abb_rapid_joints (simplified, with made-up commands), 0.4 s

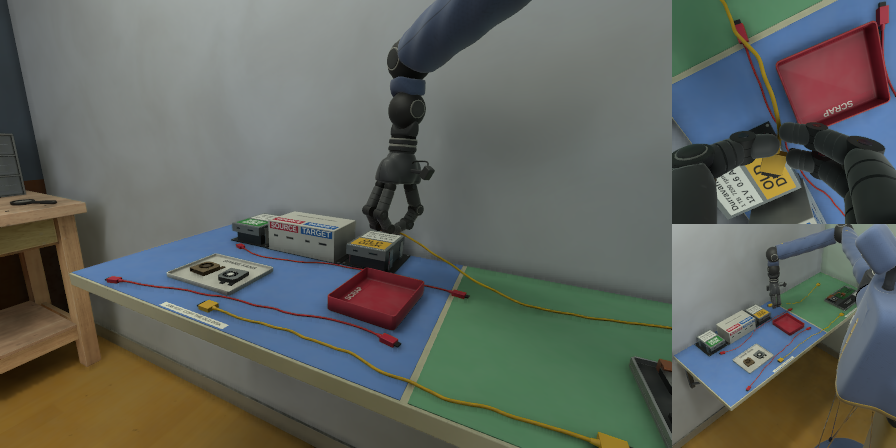R joints 101 73 -117 99 -74 4 -7, 644 -618 118, -3 5 -100, -53 84 6, 3, tips 0 -16 159, 15 4 159, -15 13 160. Torso joints 826. Base. Camera -88 -477 332, 97 -2 -26, -1 -100 2
MoveAbsJ [101.3,73.2,-116.9,99.1,-74.1,3.9,-7.1], v10, fine, tool0;
g_MoveTo 2.6;
Set_thumb [0.0,-16.3,158.7];
Set_index [15.2,4.2,159.5];
Set_middle [-15.2,13.4,160.5];
Set_torso [825.9];
Set_base [0.0,0.0,0.0];

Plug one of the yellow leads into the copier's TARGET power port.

MoveAbsJ [102.3,70.8,-114.2,107.8,-74.3,1.1,21.9], v300, fine, tool0;
g_MoveTo 0.0;
Set_thumb [0.0,-12.6,156.7];
Set_index [15.2,2.8,158.7];
Set_middle [-15.2,9.6,159.1];
Set_torso [821.2];
